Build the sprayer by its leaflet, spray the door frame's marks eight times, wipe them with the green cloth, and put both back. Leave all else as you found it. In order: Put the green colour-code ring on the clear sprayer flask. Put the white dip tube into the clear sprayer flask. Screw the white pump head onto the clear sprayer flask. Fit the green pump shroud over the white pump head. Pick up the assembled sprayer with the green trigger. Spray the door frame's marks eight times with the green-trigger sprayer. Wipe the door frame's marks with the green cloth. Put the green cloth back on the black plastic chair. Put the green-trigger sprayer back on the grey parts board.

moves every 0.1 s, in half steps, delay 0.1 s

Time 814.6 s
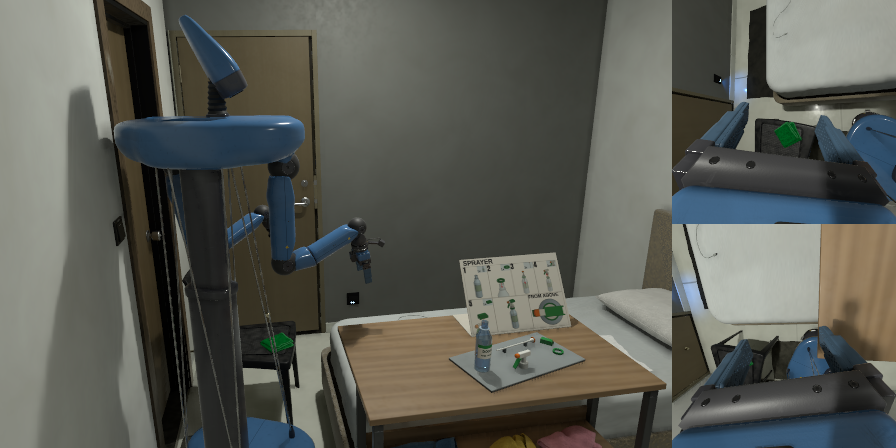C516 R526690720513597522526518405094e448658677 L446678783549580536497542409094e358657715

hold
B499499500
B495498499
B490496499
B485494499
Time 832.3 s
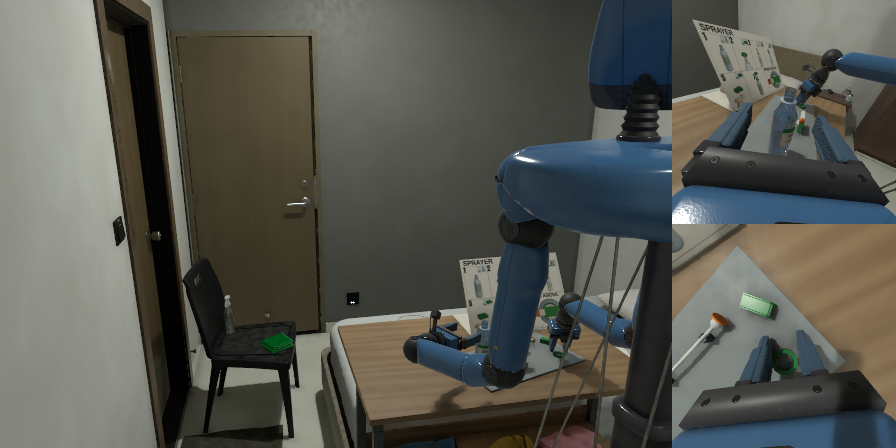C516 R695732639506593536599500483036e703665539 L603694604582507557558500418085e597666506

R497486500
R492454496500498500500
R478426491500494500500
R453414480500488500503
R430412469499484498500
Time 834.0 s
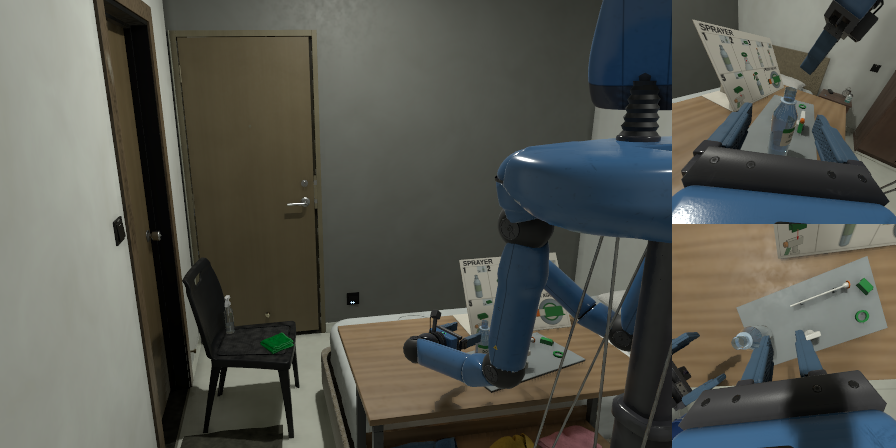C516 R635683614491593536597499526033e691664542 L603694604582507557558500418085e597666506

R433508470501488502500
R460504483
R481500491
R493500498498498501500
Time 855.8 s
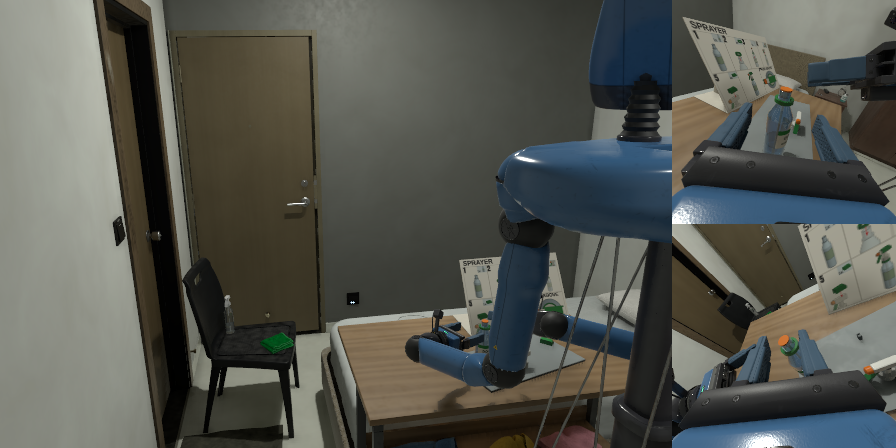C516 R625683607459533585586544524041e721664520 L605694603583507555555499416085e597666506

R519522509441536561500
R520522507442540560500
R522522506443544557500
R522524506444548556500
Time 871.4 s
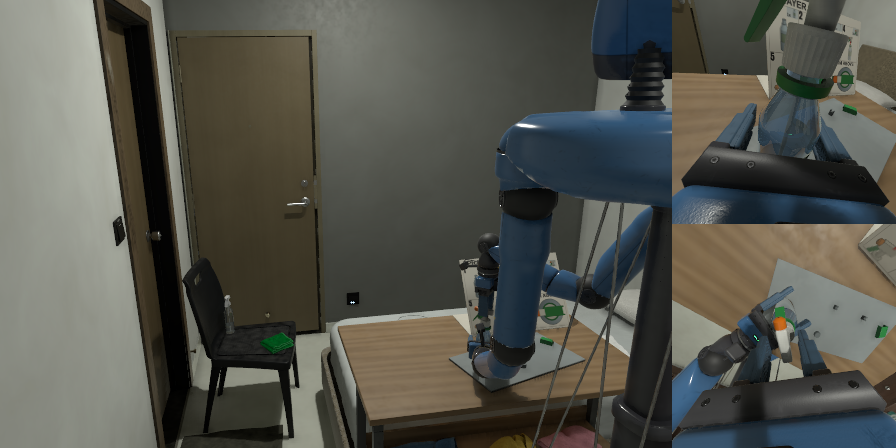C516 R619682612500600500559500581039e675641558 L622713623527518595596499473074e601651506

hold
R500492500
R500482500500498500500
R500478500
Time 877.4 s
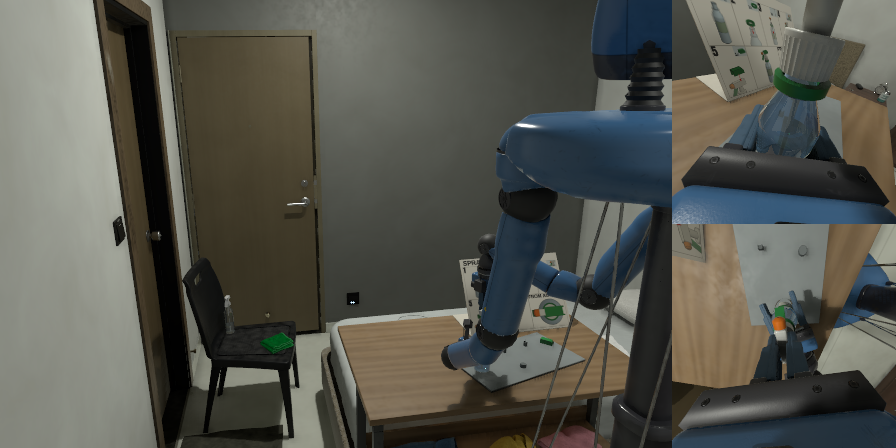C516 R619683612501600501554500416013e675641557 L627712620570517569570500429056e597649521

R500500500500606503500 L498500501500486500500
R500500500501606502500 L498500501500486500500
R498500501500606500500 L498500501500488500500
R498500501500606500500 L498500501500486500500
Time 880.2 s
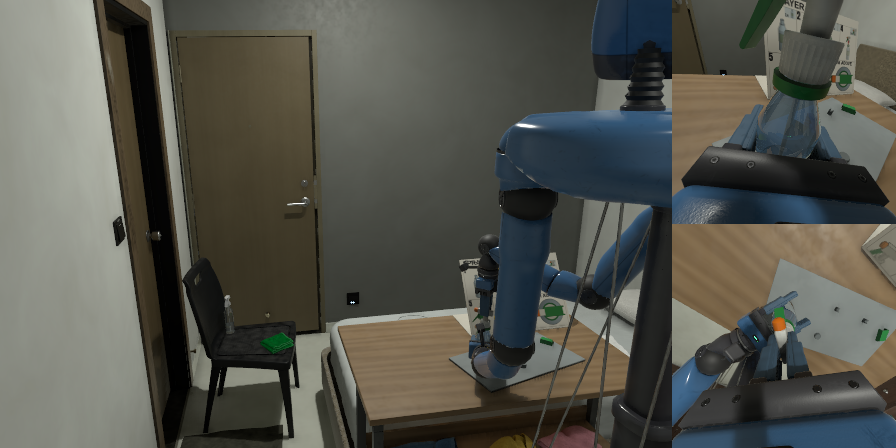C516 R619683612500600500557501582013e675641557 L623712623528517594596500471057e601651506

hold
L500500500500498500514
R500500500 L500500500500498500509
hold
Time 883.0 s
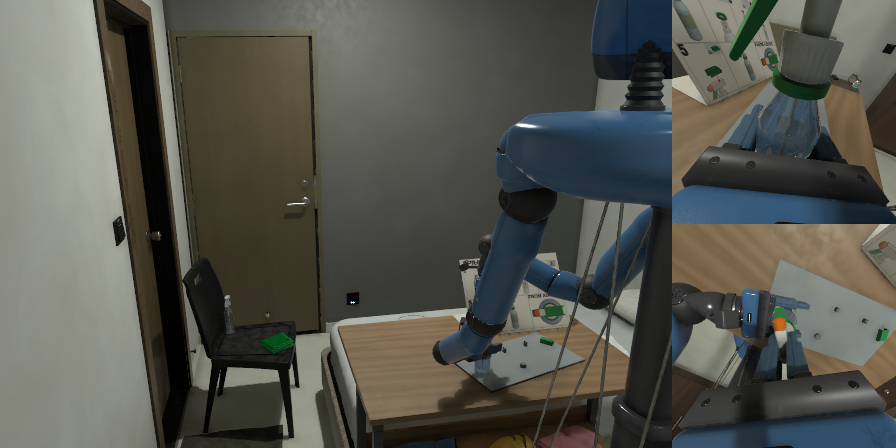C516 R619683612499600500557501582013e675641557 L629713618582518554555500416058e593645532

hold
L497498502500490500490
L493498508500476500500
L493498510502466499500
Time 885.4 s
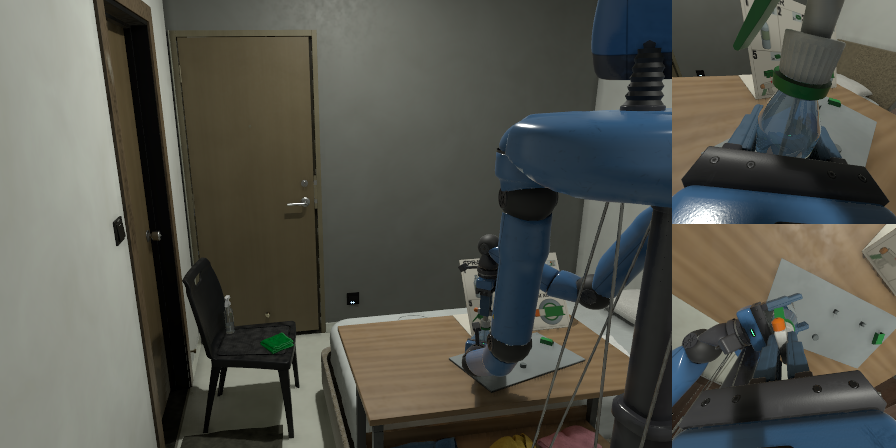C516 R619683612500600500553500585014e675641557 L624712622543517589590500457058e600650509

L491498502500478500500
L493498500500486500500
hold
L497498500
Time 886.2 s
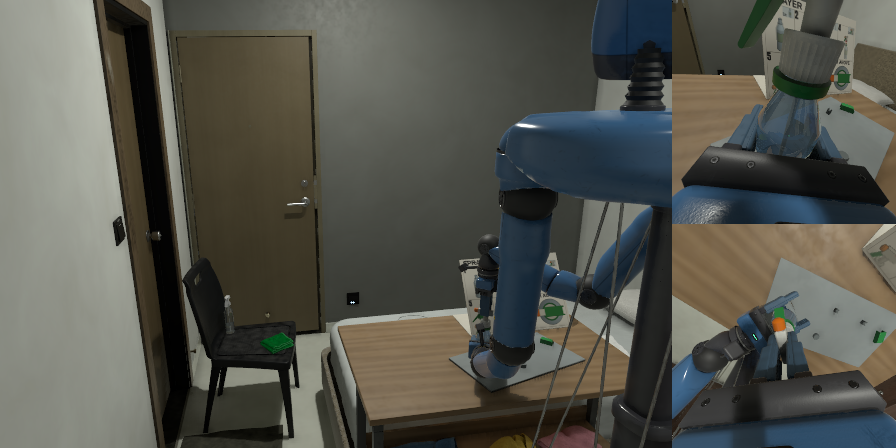C516 R619683612500600500554500584013e675641558 L623713623530517594595500470058e601651507

hold
hold
hold
R500498500
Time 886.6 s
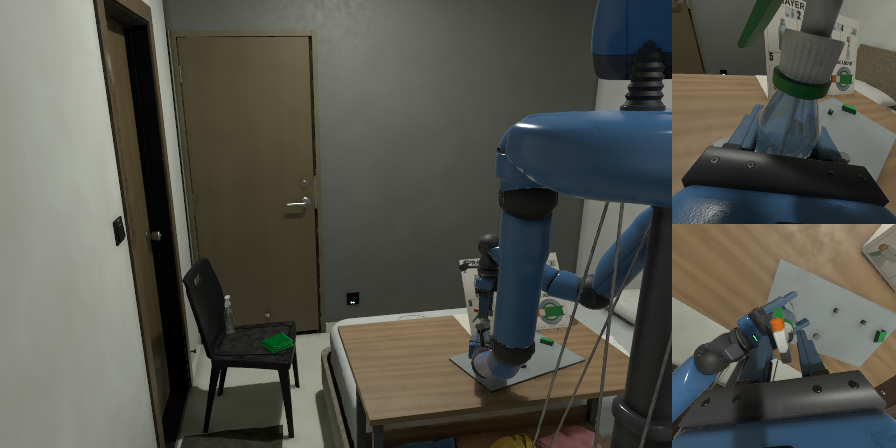C516 R619683612500600500555500583036e675641557 L622713623528517594596500472058e601651506

R500480500
R503462500
R519468509501500502500
R539488519504502505500
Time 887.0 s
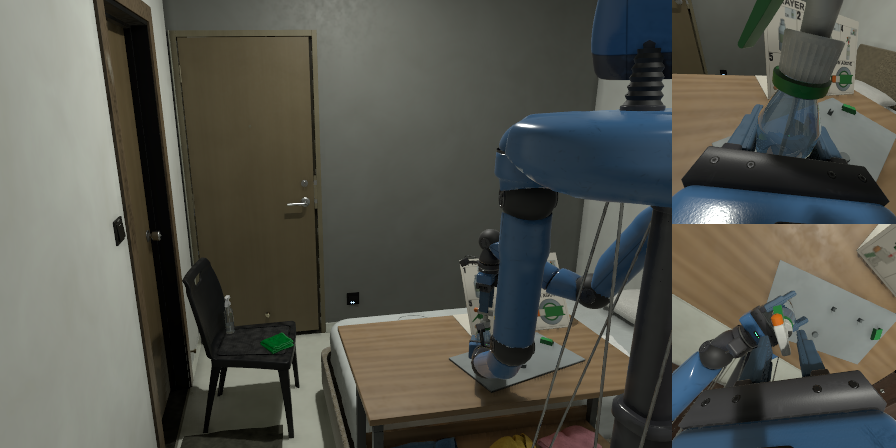C516 R619678613499600500555500583036e674640558 L622712623528517594596500471058e601651506

R563518531506502508500
R580542541507502510500 L501496502
R588554545509504508500 L503476508
R596578543509504506500 L502458516
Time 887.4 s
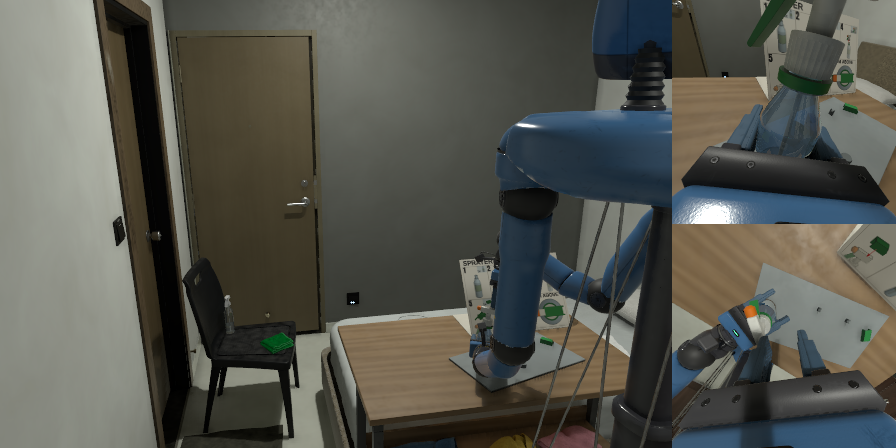C516 R633679620491599505557501582038e682643557 L624712623527517595596504472060e601651507

R595592542509502506500 L508458554498500491490
R591584535508502504500 L519460603502500489490
R592576537508502504500 L526476615499498488490
R590566545509502506500 L527490604497498492489
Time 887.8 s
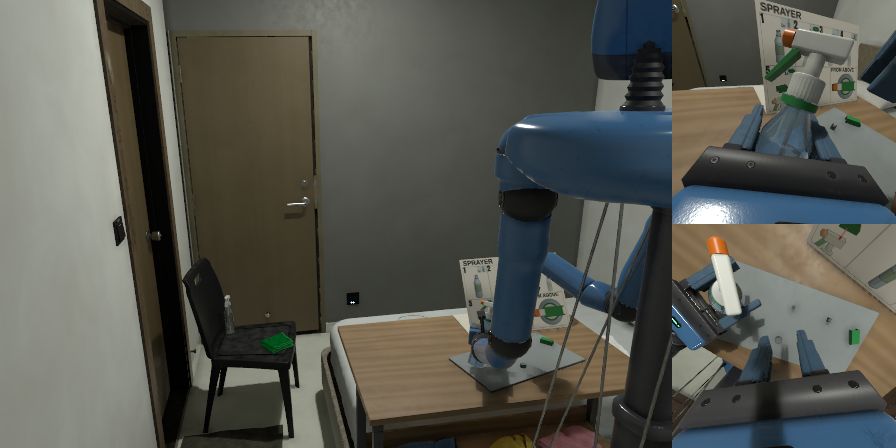C516 R653695629484598511560501580036e694647551 L626705637529516594596503471057e602650513

R592556547509502508500 L523496575
R590554545509502508500 L516496548
R589554543510504510500 L505498521
R585552541510504510500 L499498506
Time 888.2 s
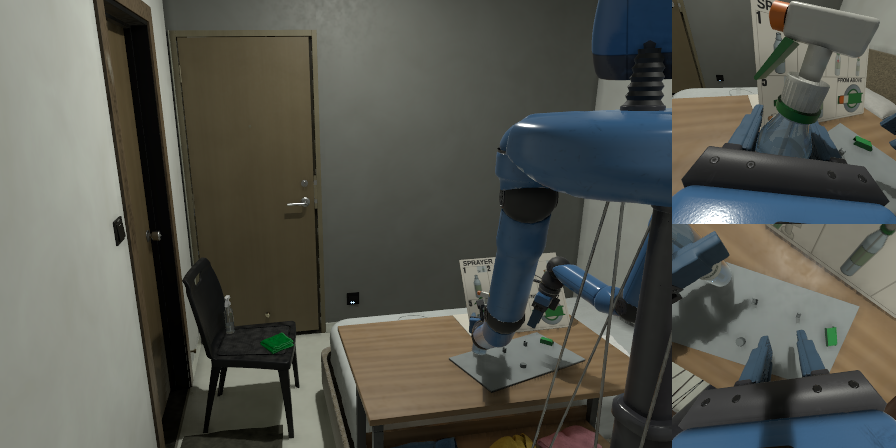C516 R673708640477596517561501579036e700648550 L630705651528517594596500471057e605645533

R582550541509504508500
R578546542509502508500
R561536532506502508500
R540524520504502505500
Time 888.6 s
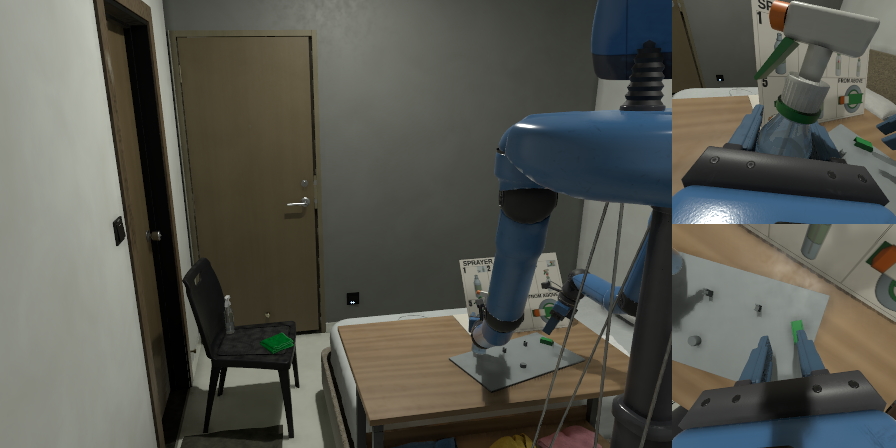C516 R688718647471593523563501578036e705647556 L630705651528517594596500471057e605644535

R520512510
hold
R500498500
hold
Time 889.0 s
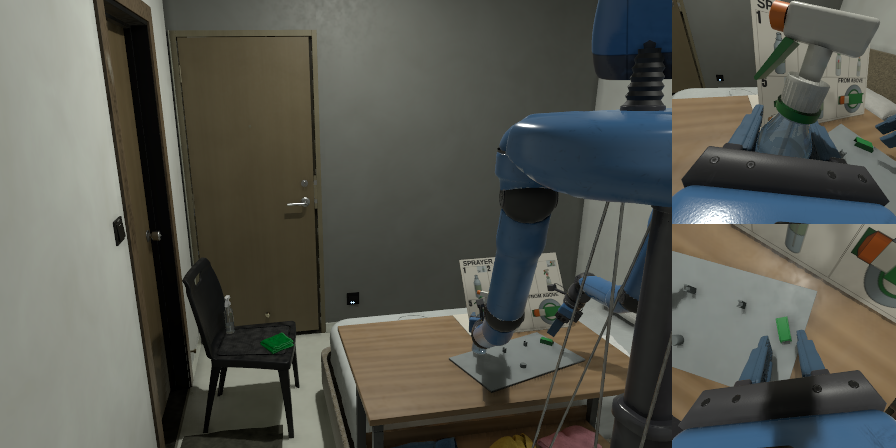C516 R694722650469592524563501577036e707645559 L630705652528517594596500471057e605644535

hold
hold
R497514502
R490528507
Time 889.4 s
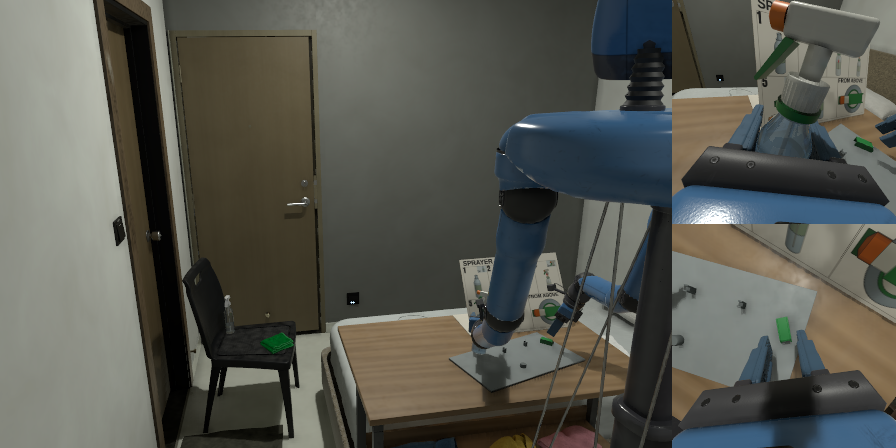C516 R694722650469592525563501577036e707645559 L630705652528517594596500471057e605644535

R487538510 L500498500
R486540511502500499500
R489530506
R494516505
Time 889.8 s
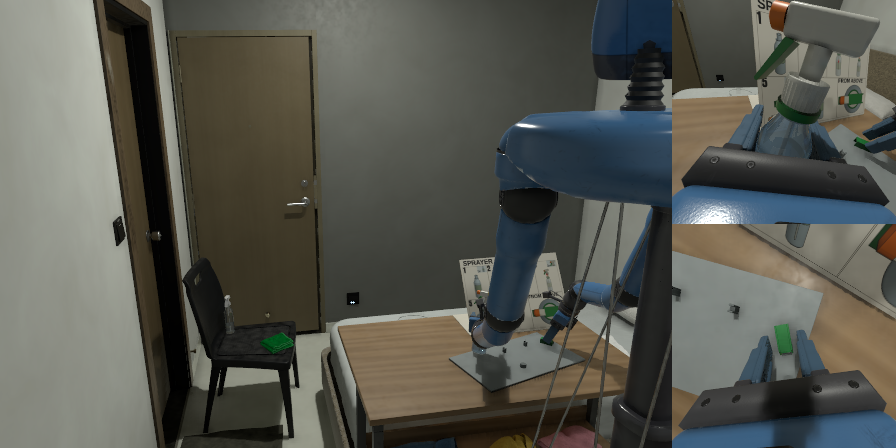C516 R691729652469592525563500577036e706643565 L630705652528517594596500471057e605644535

R498508501
hold
hold
hold
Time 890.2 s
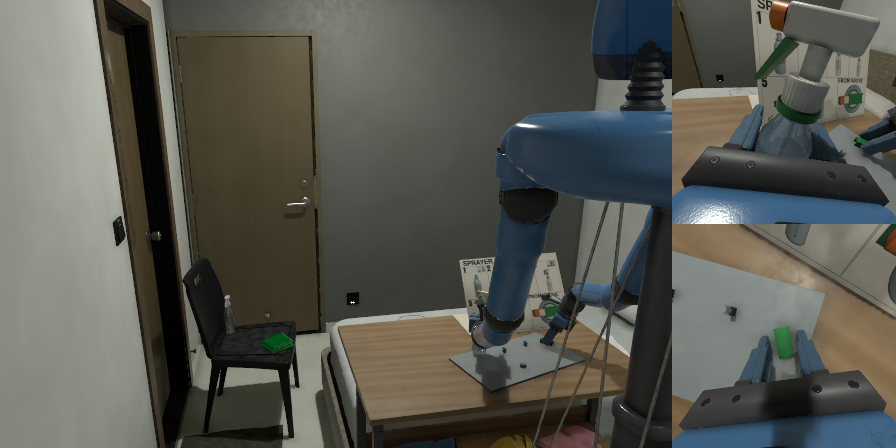C516 R691732653470592525563500577036e706642567 L630705652528517594596500471057e605644535

R500498500500498500495
hold
hold
hold
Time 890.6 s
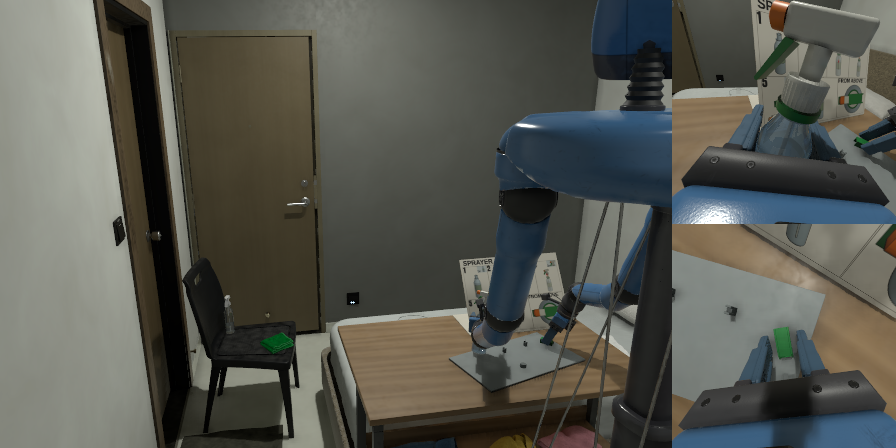C516 R691732653469592525563500578036e706642567 L630705652528517594596500471057e605644535

R499500498500500500495
hold
R500500500500500500495
hold
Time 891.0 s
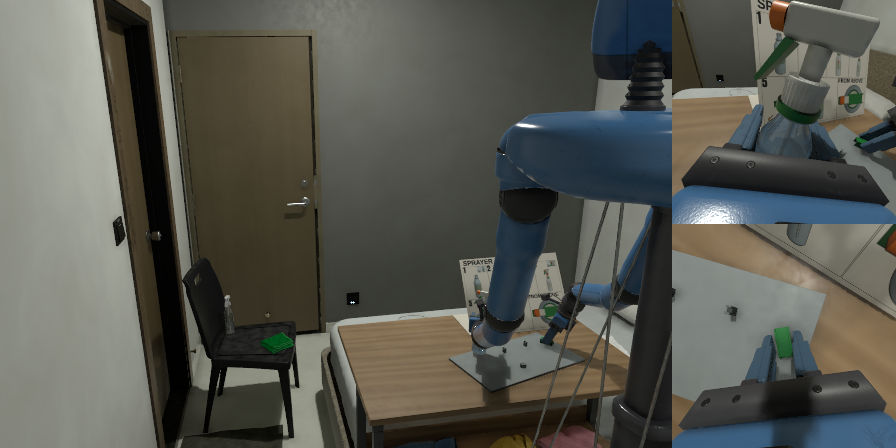C516 R691732653469592525563500578026e706642567 L630705652528517594596500471057e605644535

R500498500500500500495
hold
R499494498
R494464499
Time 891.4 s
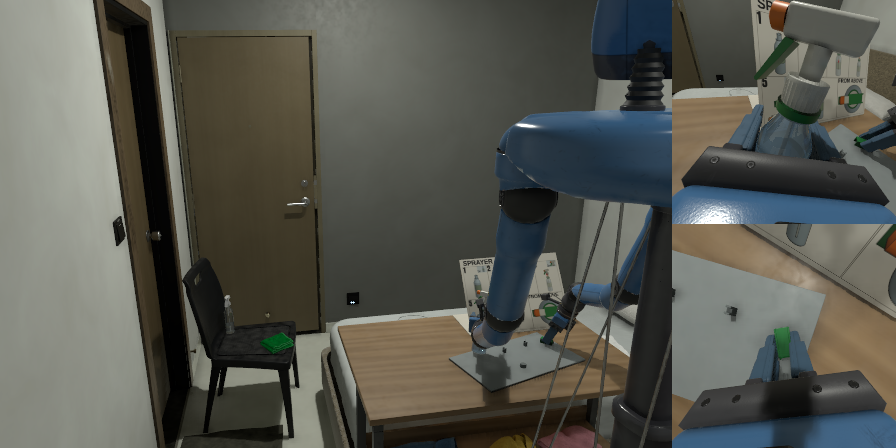C516 R691732653469592525563500578020e706642567 L630705652528517594596500471057e605644535

R488430497500500500495
R471404491500498500500
R453394487500496500500
R447390485500494500500
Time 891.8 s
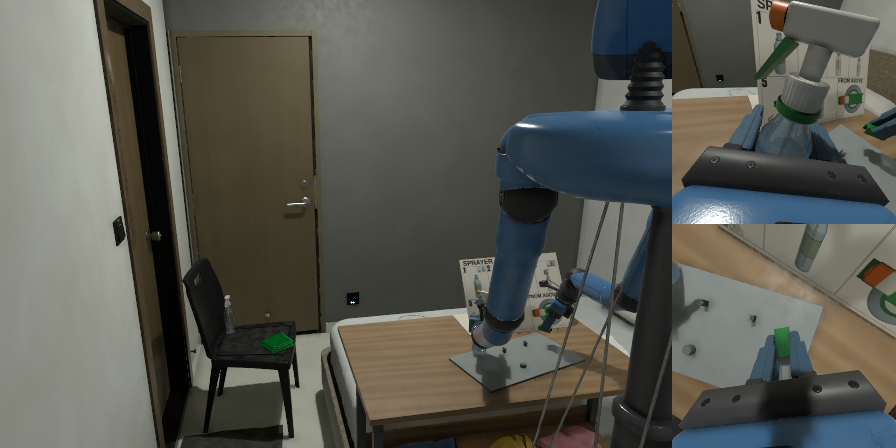C516 R687718652469592525562500578019e705645560 L630705652528517594596500471057e605644535

R445388486
R445390486498496501500
R445390486498494501500
R446388488498494501500
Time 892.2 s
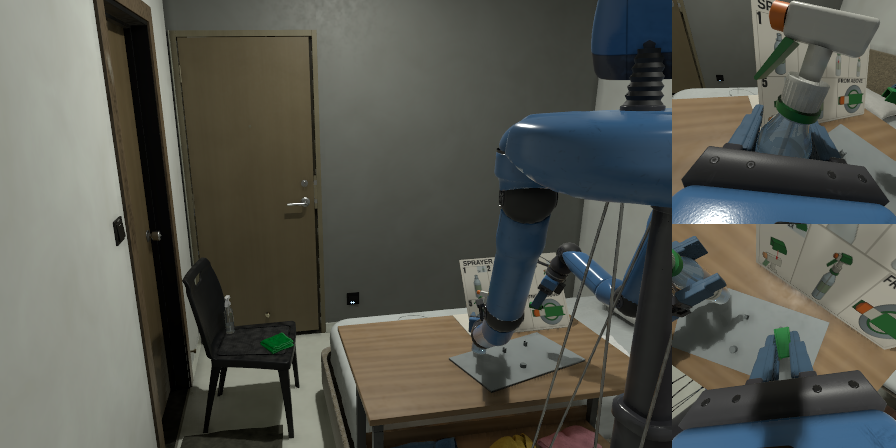C516 R674691649469592524560499580019e702647556 L630705652528517594596500471057e605644535

R445390486498494501500
R437404485
R427420482500496500500
R412448478500494500500
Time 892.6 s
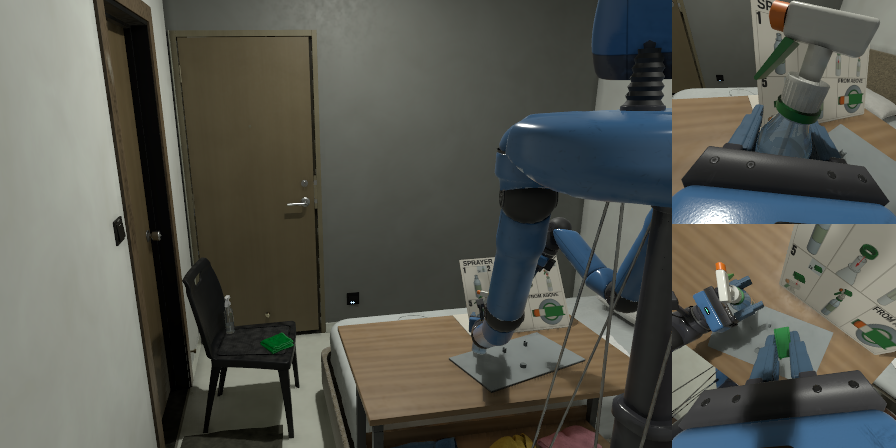C516 R661669646468592523557500582019e698645560 L630705652528517594596500471057e605644535

R401474476500494500500
R395496473498496501500
R399508475500496503500
R421508481501496502500
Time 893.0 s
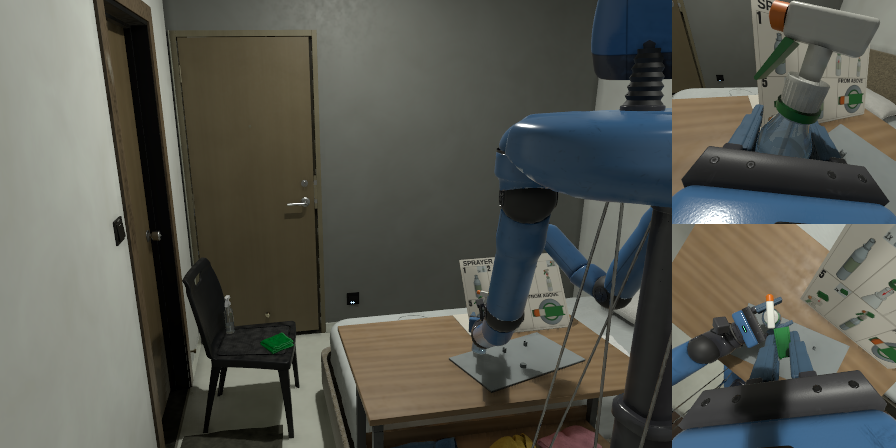C516 R639665641467592521554500584019e690643562 L630705652528517594596500471057e605644535

R450504487
R475502493
hold
hold
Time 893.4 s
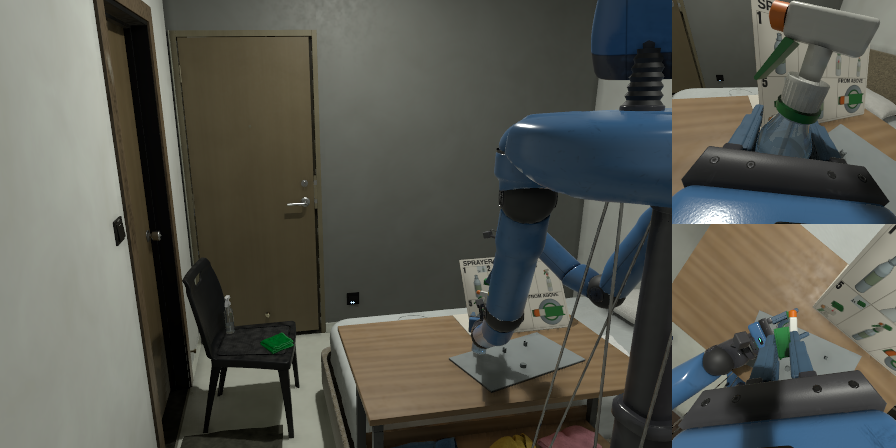C516 R630666639467592521553500585019e686642562 L630705652528517594596500471057e605644535

hold
hold
hold
L502494486504502495500
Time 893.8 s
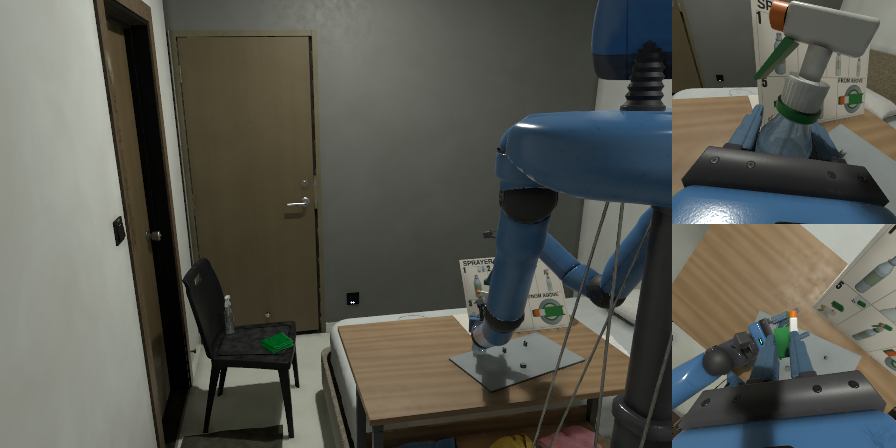C516 R630666639466592521553500585019e686642562 L630705652528517594596500471057e605644535

L503488470508504491500
L503490460510504487500
L504492458514504485500
L502500466512504489500
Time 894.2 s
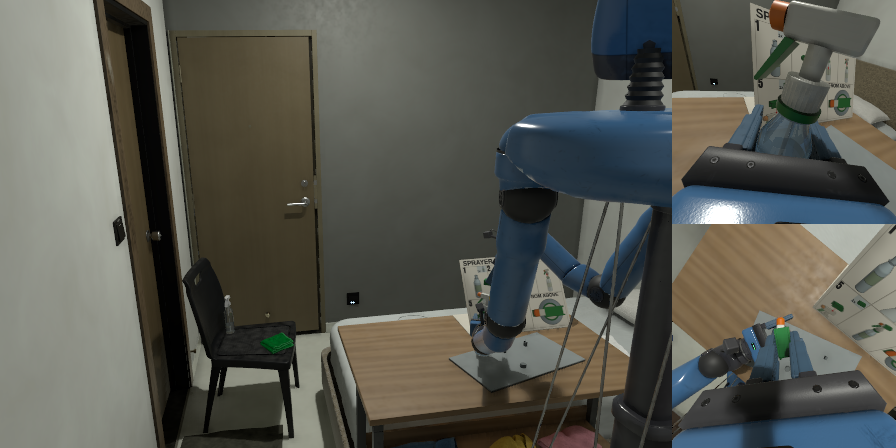C516 R630666639466592521553500585019e686642562 L631703645532509594595494469057e604646530

L502506479507504492500
L501506492
hold
L500502500
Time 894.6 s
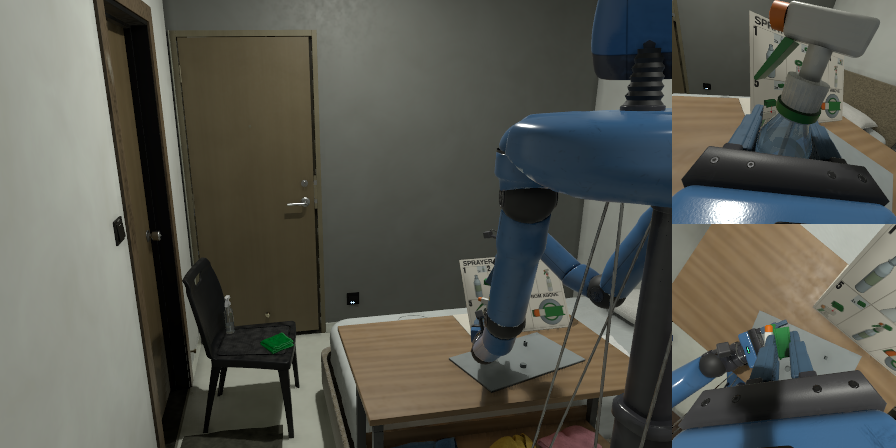C516 R630666639466592521553500585019e686642562 L631704641534503594594491466057e604646530

hold
hold
hold
L502500499502500499519
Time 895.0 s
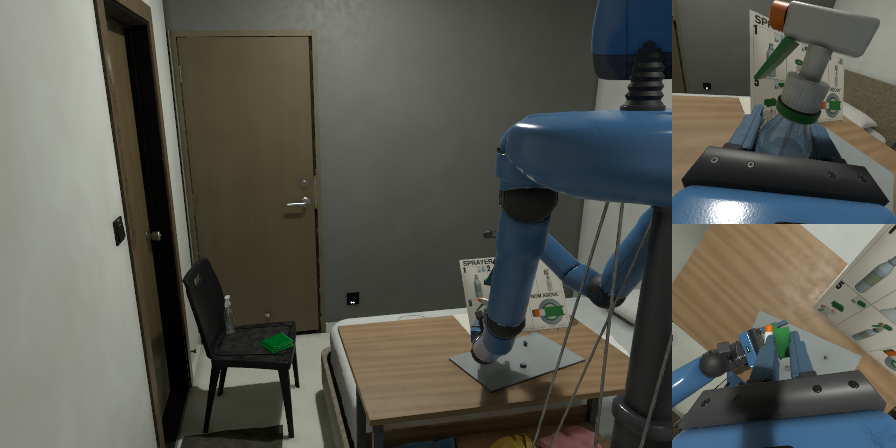C516 R630666639466592521553500585019e686642562 L631705641534503594594491466057e604646530

hold
hold
hold
L499500498498500501500
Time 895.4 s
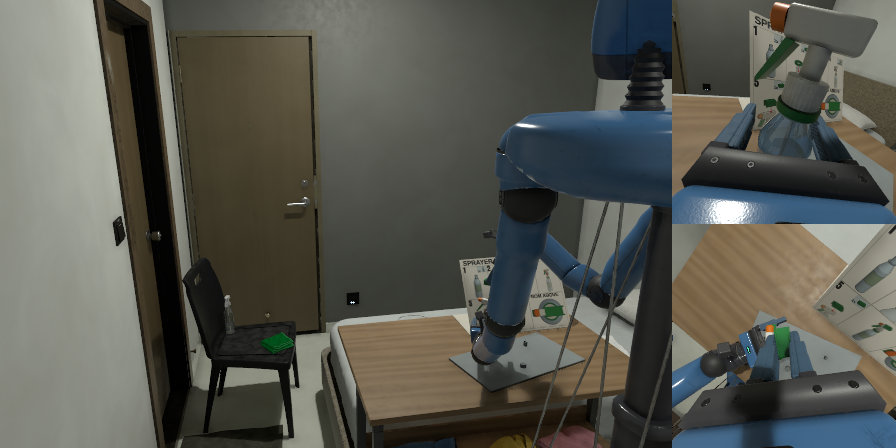C516 R630666639466592521553500585019e686642562 L631705641534502594594491466076e604646531

L500510497495502506500
L500522497491504512500
L500530497488504514500
L500530497488504514500
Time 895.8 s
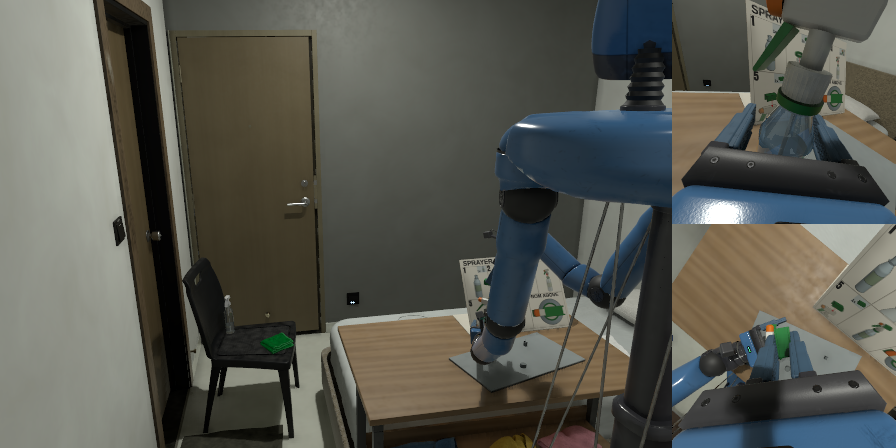C516 R630666639466592521553500585019e686642562 L631707641535507593594494465076e604646530

L502524496491502512500
L502514496493502508500
L500506497
hold
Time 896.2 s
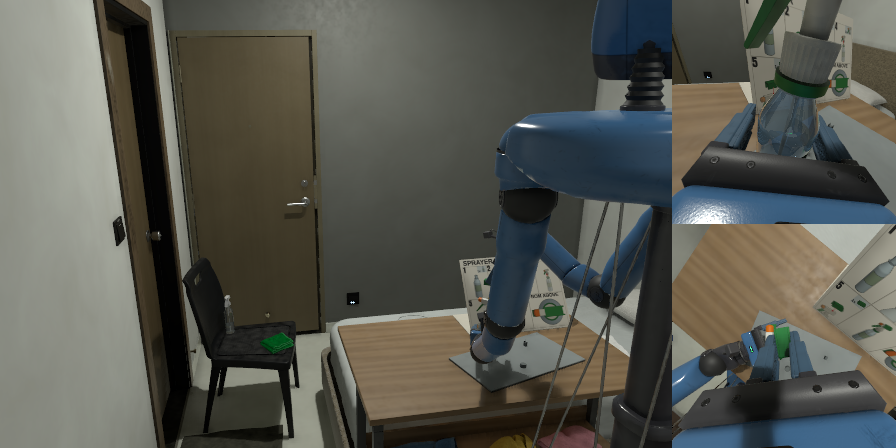C516 R630666639466592521553500585019e686642562 L631712640536517592593500463076e604646530

hold
hold
R501510484500506500500 L500500500500500500470
R502520469500514500500
R504528458500518500500
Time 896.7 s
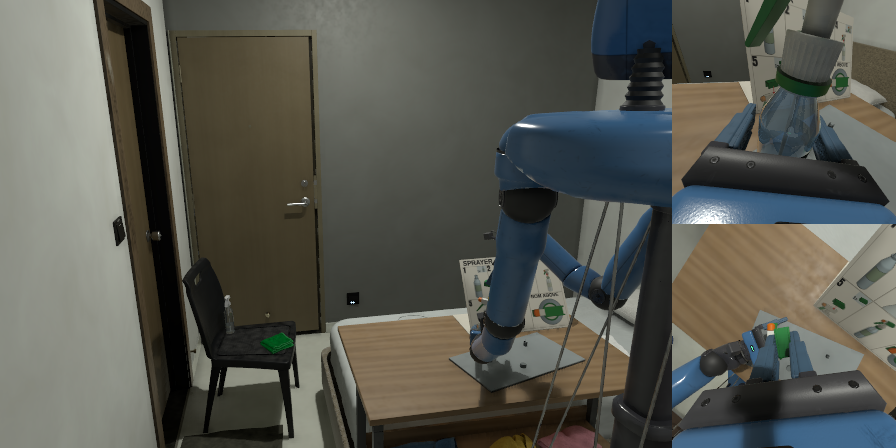C516 R630668636467592522555500583019e686643560 L631713640536518591593500463076e604646530

R504528455499520498500
R502522466499516498500
R500514480500508500500
R501506492
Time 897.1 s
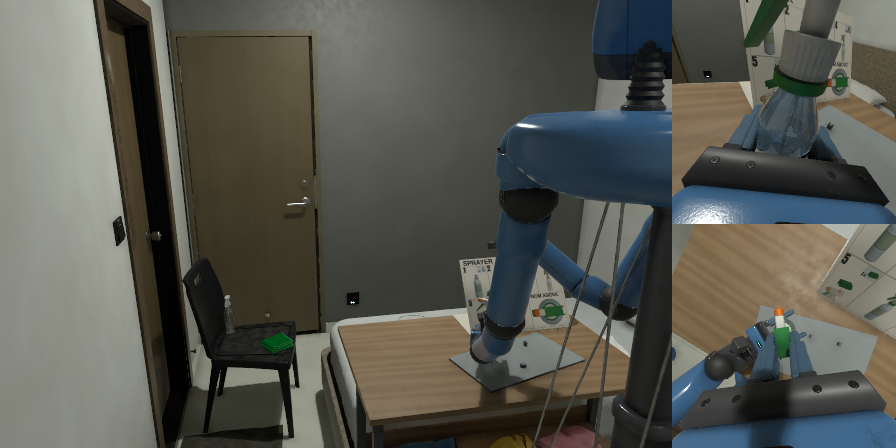C516 R630673628471592526565500576019e689646552 L631712640536517591593500463057e604646530

R500502497
hold
hold
hold
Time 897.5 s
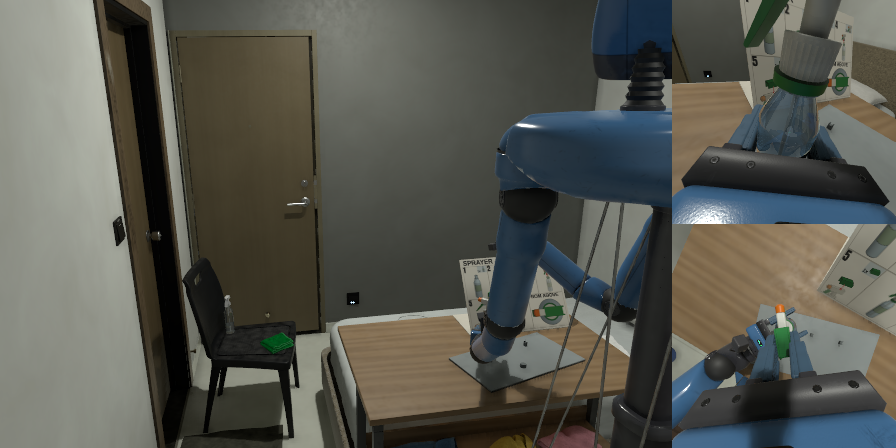C516 R631674628471592526566500575019e690647550 L631712640536518591593500463057e604646529

R495506504497504500500
R492512506
R492512506
R495510504
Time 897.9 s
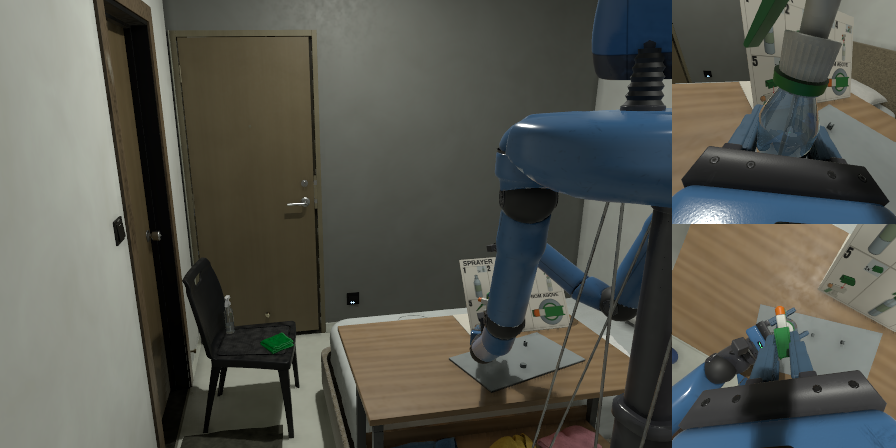C516 R630675628471592525567501574019e689647551 L631712640536518591593500463057e604646529

R497508502
R497508500
R498510501
R498514501
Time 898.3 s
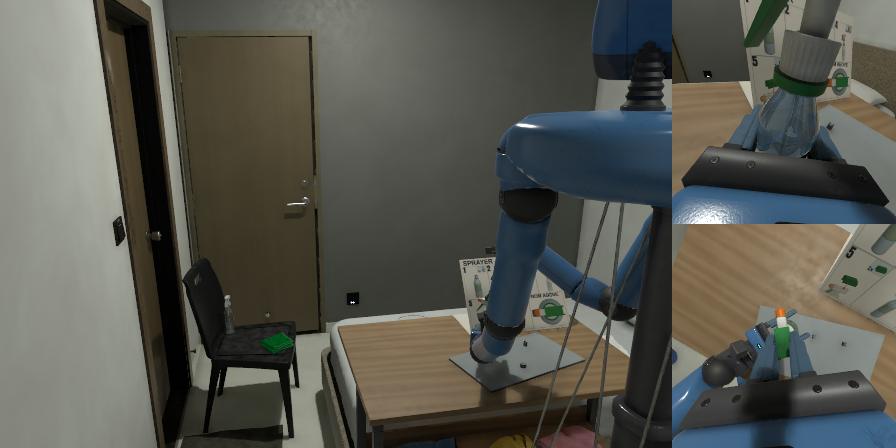C516 R629677629471592525567500574019e689647551 L631712640536518591593500463057e604646530

R498514501
R498512501
R500510500
R500508500
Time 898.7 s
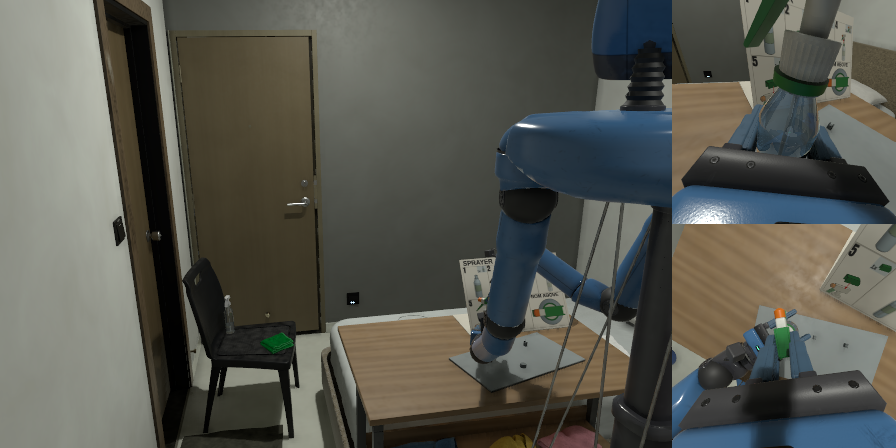C516 R628680629471592526567500574019e689647551 L631712640536518591593500463057e604646529

R502508499
hold
hold
hold
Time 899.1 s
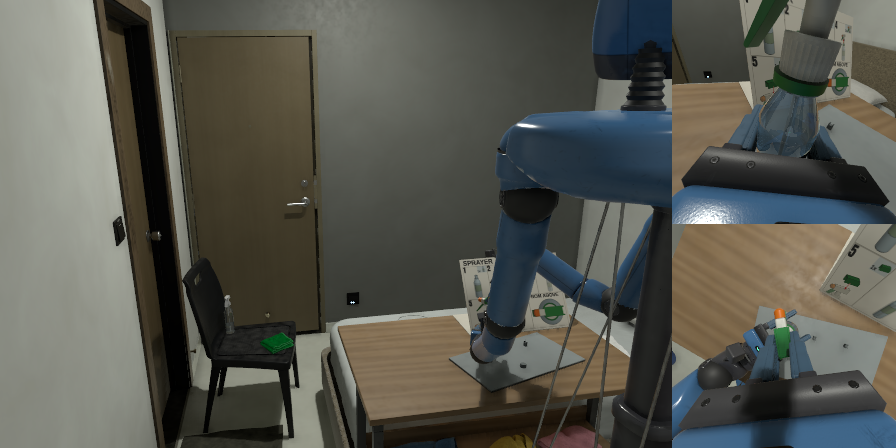C516 R628680629471592526567500574019e689647550 L631712640536517592593500463057e604646530

R500502500
R500498500
hold
hold
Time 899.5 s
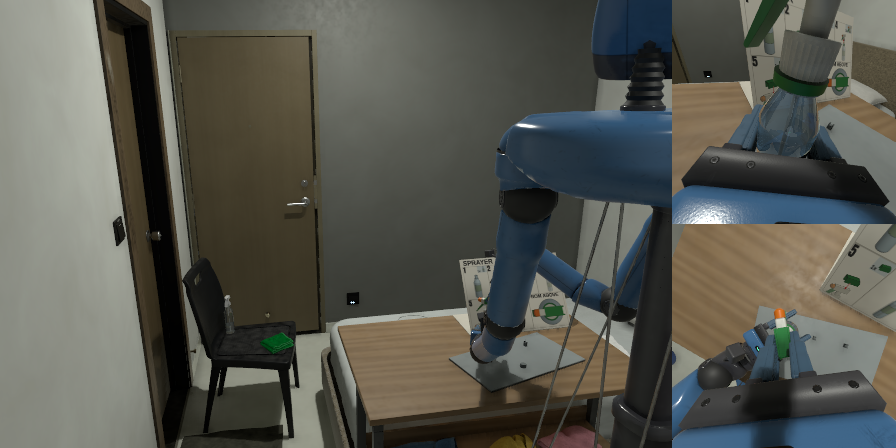C516 R628680629471592526567500574019e689647551 L631712640536518591593500463057e604646529

hold
hold
R502498499499502498517
hold
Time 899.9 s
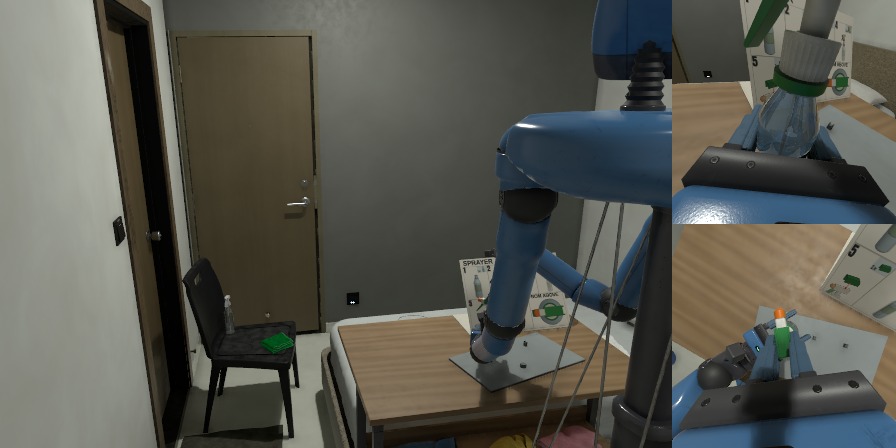C516 R628680629471592526567500574019e689647551 L631712640536518591593500463057e604646529

R500498500498500501500
R500498500
R500496500
R500476500
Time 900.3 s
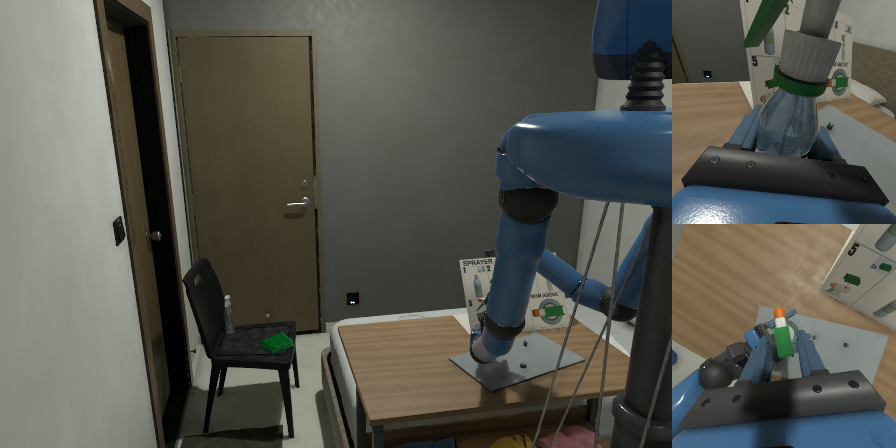C516 R629680629471592525567501574036e689647551 L631712640536518591593500463057e604646530

R500456500502496499500
R501454502503482500500 L500498500
R502464503504462499500 L500494500
R505480506508442501500 L502488499
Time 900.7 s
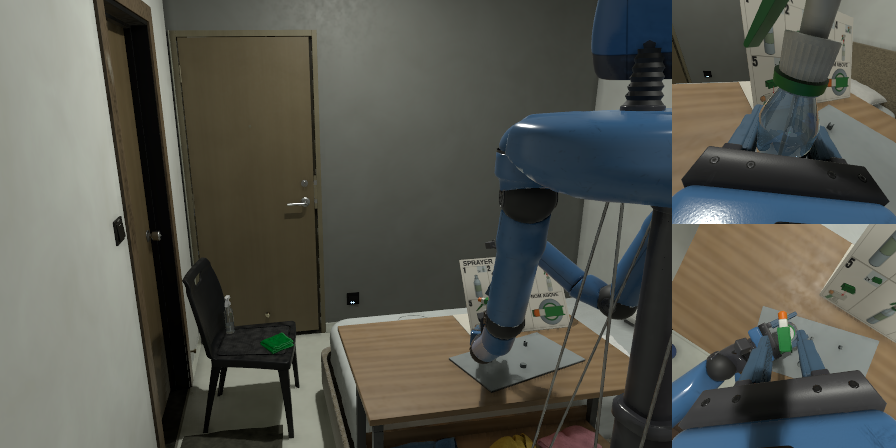C516 R629672629469592524560500580036e688646553 L631712640536518591593500463057e604646530

R508490507514428505500 L500484497
R509492506518422507500 L500480497
R508488504520422510500 L499476496
R507486502524424512500 L498472494
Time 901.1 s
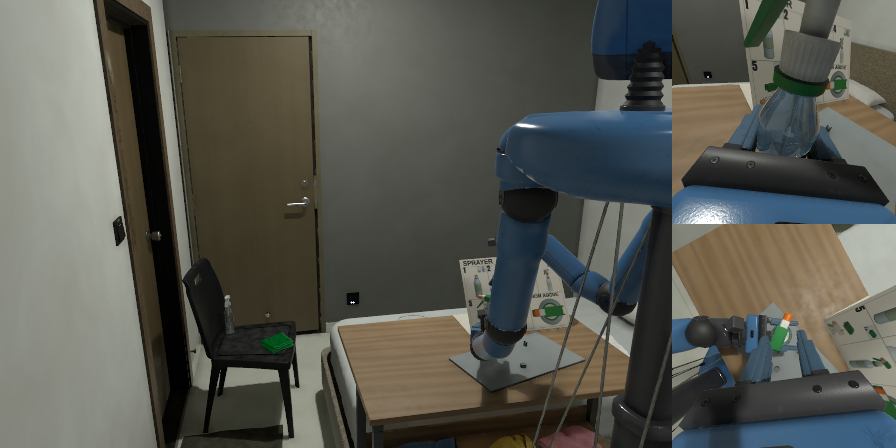C516 R630669631457589515517492598036e690645556 L631710640536518591593500463057e603648525

R507482502525424514500 L497470492500502500500
R507478502529426516500 L498466494
R507474502531428519500 L498464494
R507474502534430522500 L500462493503502500500
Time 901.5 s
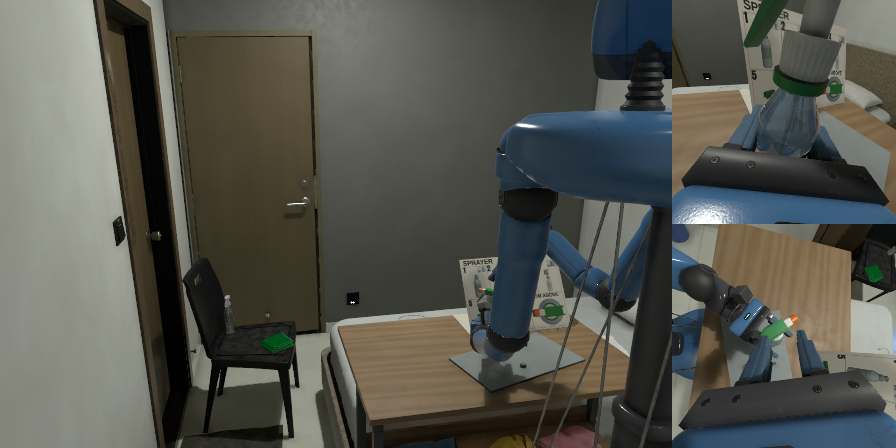C516 R632665631441581501458469585036e692644560 L631702638537518591593500462057e602649518

R508472501537430523500 L498460494
R507470500539434526500 L497460492
R506468498540436527500 L497458492
R503468498543438531500 L498456491500502500500
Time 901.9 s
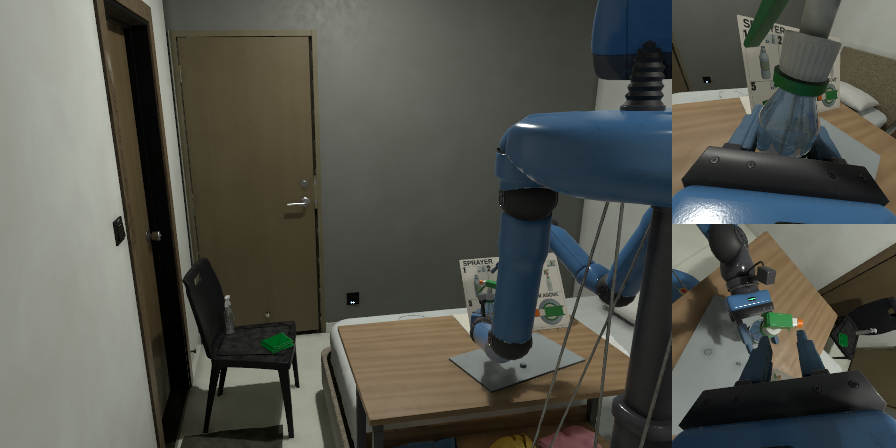C516 R633658632430570489433439542036e694643565 L630694637538517591592500461057e601650512

R502470496544440532500 L498456491
R502472493546444536500 L498456491
R502470493549446539500 L500456493500502500500
R501472492550450540500 L500458493
